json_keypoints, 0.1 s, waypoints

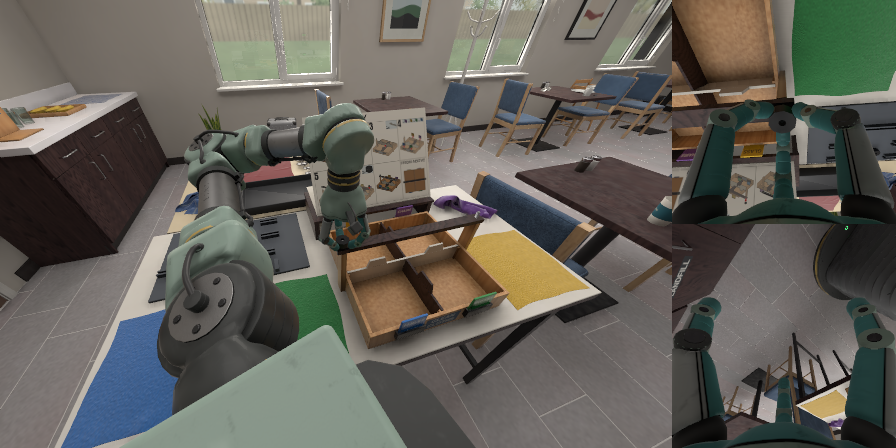R 334 -406 241, 0 0 -100, 0 100 0, 142, tips 0 -82 147, 71 41 147, -71 41 147. L 275 380 180, -1 0 -100, -99 -17 1, 24, tips 0 19 145, 18 -11 145, -17 -11 145. Base. Head 58 40. Camera 68 73 544, 40 65 -64, 85 -53 0
{"right": {"points": [334.7, -406.3, 361.3, 334.5, -487.2, 241.2, 334.5, -325.1, 241.4], "thumb": [0.0, -81.8, 146.7], "index": [70.7, 40.8, 146.7], "middle": [-70.7, 40.8, 146.7]}, "left": {"points": [275.8, 380.0, 299.5, 253.1, 375.9, 179.7, 296.9, 383.5, 179.4], "thumb": [0.0, 19.0, 145.1], "index": [17.7, -11.4, 144.8], "middle": [-17.2, -11.3, 144.7]}, "base": [0.0, 0.0, 0.000], "head": [1.012, 0.699]}

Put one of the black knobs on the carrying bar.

{"right": {"points": [334.7, -406.2, 361.3, 334.6, -487.0, 241.2, 334.5, -324.9, 241.5]}, "left": {"points": [276.5, 379.0, 298.6, 263.0, 376.7, 178.7, 288.8, 381.3, 178.5], "thumb": [0.0, 16.0, 144.1], "index": [11.7, -8.4, 142.8], "middle": [-11.3, -8.3, 142.7]}, "base": [0.0, -0.2, 0.000]}
